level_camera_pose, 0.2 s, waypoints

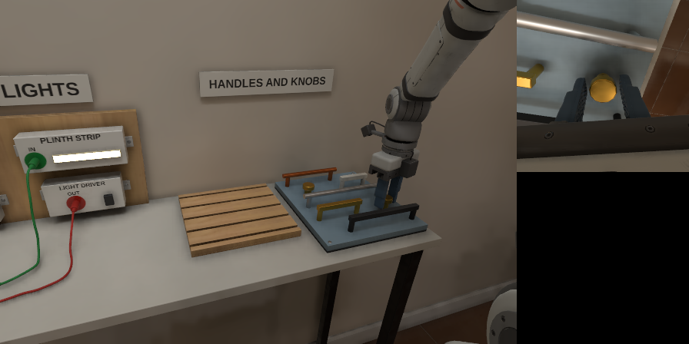R 308 370 638, 0 100 0, 82 0 57, 37. Camera 412, 1 43 90, 100 -3 0
R577593410500600500582500557037

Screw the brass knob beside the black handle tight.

R577592410500600500540500592037
